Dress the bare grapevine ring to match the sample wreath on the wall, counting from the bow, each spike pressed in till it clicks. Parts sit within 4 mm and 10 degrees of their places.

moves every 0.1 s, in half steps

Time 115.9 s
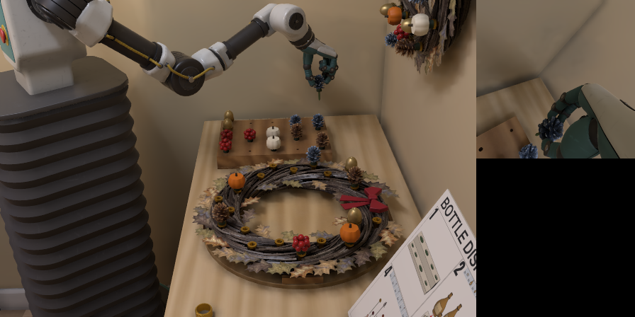C529 R553643622501600500589499546027t515526624i524568625m506568625r490541559l479540553e461617582

R509482377499516503500
R510490374498516501500t500517495r500501498l500501499
R509494377498514501500
R509496377500514500500
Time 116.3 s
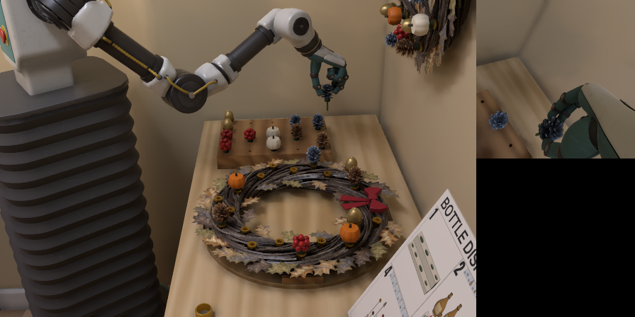C529 R556642598500600500593500537027t515526624i524568625m506568625r490542557l478541552e464623566

R509498377500514500500
R510498374500516500500r499501499l500501499
R510496374500516500500
R510496374500516500500
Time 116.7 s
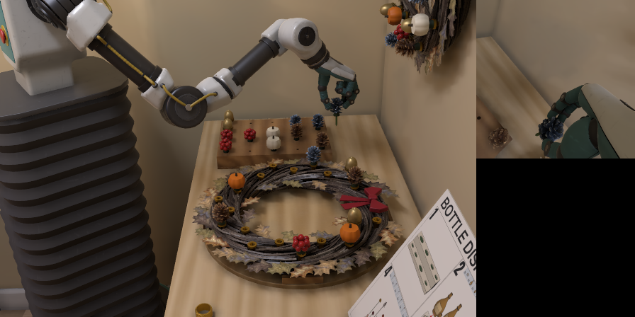C529 R558642574500600500596499527027t515526624i524568625m506568625r490543556l478542551e465624546

R511496376500516500500
R511496376500516500500
R509496377498516501500
R510496374500514500500
